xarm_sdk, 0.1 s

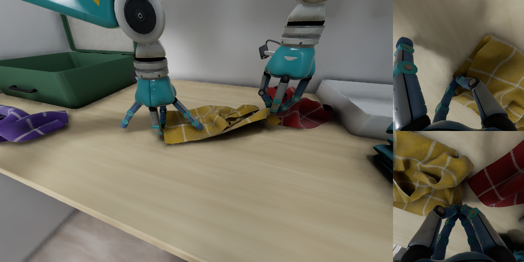R 470 -169 861, 1 0 -100, -47 -88 0, 0, tips 0 -6 122, 4 0 123, 0 5 122, -6 0 122. L 444 97 813, 1 0 -100, 100 0 1, 0, tips 0 2 123, 93 0 111, 0 -7 123, -92 0 112. Base. Head 2 36. Camera 165 3 1012, 81 3 -59, 4 -100 0
right.set_servo_cartesian([470.0, -169.4, 860.8, -180.0, -0.4, -28.3])
right.set_gripper_position(0)
right.move_thumb(0.0, -6.2, 122.3)
right.move_index(4.1, 0.0, 123.3)
right.move_middle(0.0, 4.8, 121.9)
right.move_ring(-6.5, 0.0, 122.0)
left.set_servo_cartesian([444.4, 96.8, 812.9, 179.7, -0.2, 90.3])
left.set_gripper_position(0)
left.move_thumb(0.0, 2.4, 123.0)
left.move_index(92.8, 0.0, 111.1)
left.move_middle(0.0, -7.0, 122.9)
left.move_ring(-91.8, 0.0, 112.5)
base.move(0.0, 0.0, 0.0)
head.move(2.0, 36.0)

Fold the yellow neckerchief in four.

right.set_servo_cartesian([470.2, -169.4, 860.9, -180.0, -0.4, -28.3])
right.set_gripper_position(4)
right.move_thumb(0.0, 19.3, 101.7)
right.move_index(-31.6, 0.0, 87.3)
right.move_middle(0.0, -29.7, 88.5)
right.move_ring(28.3, 0.0, 89.1)
left.set_servo_cartesian([444.8, 97.1, 811.1, 179.7, -0.2, 90.3])
left.move_thumb(0.0, -25.6, 100.0)
left.move_index(87.8, 0.0, 115.1)
left.move_middle(0.0, 29.5, 88.4)
left.move_ring(-86.8, 0.0, 116.5)
